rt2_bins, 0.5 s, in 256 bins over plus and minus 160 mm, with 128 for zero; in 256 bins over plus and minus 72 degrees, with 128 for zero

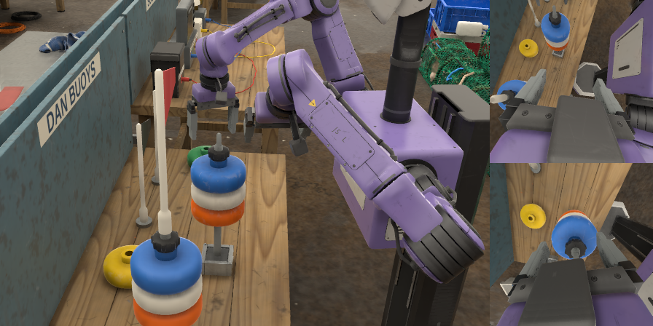R 451 -156 402, 2 -7 -100, -96 -29 0, 94. L 353 162 546, -2 -63 -78, -100 3 0, 94. Base. Camera 541 1134 1027, -12 -87 -48, -99 12 3

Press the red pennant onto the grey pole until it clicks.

0 157 55 75 109 121 166 1 128 128 128 128 128 128 0 128 128 128
